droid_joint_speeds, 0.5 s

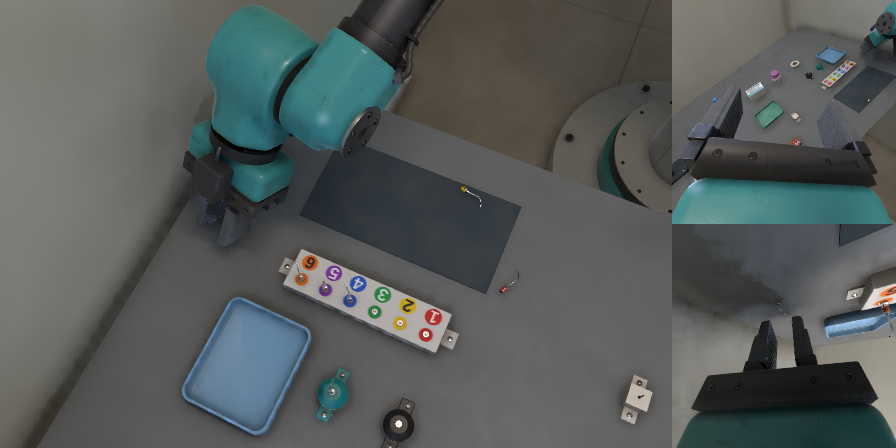R joints -8 79 37 -21 35 -1, 949 -122 36, 52 15 -84, -29 96 0, 22. L joints -10 15 138 14 -49 127, 559 246 293, 97 -7 -24, -17 -89 -42, 94. Camera 968 188 656, -17 -35 -92, -83 55 -6

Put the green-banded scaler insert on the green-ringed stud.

[0.01, 0.04, -0.01, 0.00, -0.04, 0.02, 0.77, 0.00, 0.00, 0.00, 0.00, 0.00, 0.00, 0.00]
